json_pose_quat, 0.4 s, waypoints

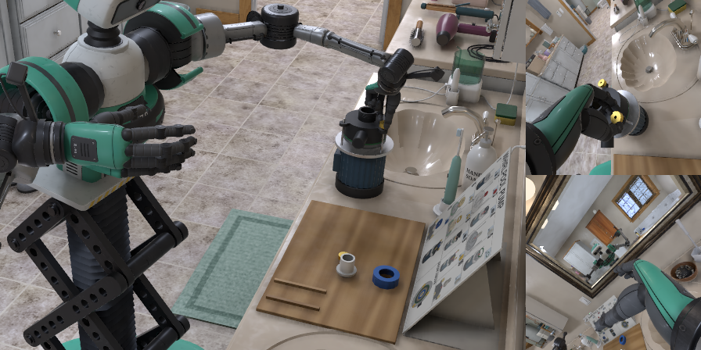R 426 -333 585, 31 95 -4, 95 -31 6, 96, tips 15 -12 123, 21 106 124, 4 106 125, -13 107 122, -28 104 102. L 464 539 231, -1 0 -100, 53 -85 -1, 20, tips 16 -29 124, 24 -64 126, 6 -64 125, -10 -40 65, -22 -40 59. Base. Camera 1015 -1106 1077, -41 75 -51, 87 50 4
{"right": {"position": [0.426, -0.333, 0.585], "rotation": [0.389, -0.570, -0.443, -0.572], "gripper": 0.096, "thumb": [0.015, -0.012, 0.123], "index": [0.021, 0.106, 0.124], "middle": [0.004, 0.106, 0.125], "ring": [-0.013, 0.107, 0.122], "little": [-0.028, 0.104, 0.102]}, "left": {"position": [0.464, 0.539, 0.231], "rotation": [0.003, -0.961, -0.275, 0.002], "gripper": 0.020, "thumb": [0.016, -0.029, 0.124], "index": [0.024, -0.064, 0.126], "middle": [0.006, -0.064, 0.125], "ring": [-0.010, -0.040, 0.065], "little": [-0.022, -0.040, 0.059]}, "base": [0.000, 0.000, 0.000]}

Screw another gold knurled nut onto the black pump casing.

{"right": {"position": [0.426, -0.334, 0.585]}, "left": {"position": [0.462, 0.538, 0.230], "rotation": [-0.003, -0.992, 0.127, 0.004], "gripper": 0.002, "thumb": [0.017, -0.049, 0.118], "index": [0.022, -0.053, 0.123], "middle": [0.006, -0.055, 0.121], "ring": [-0.010, -0.040, 0.060], "little": [-0.021, -0.040, 0.056]}}
